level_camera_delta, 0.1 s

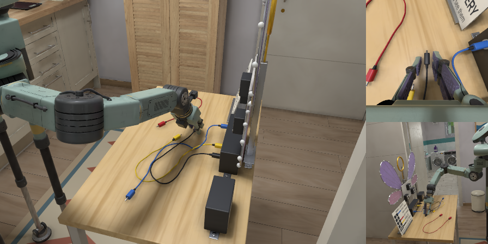R 49 648 949, 29 80 52, 87 0 -49, 26. Base. Camera 675, 0 55 83, 100 -1 0

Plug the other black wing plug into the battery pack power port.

R500503500500500500474
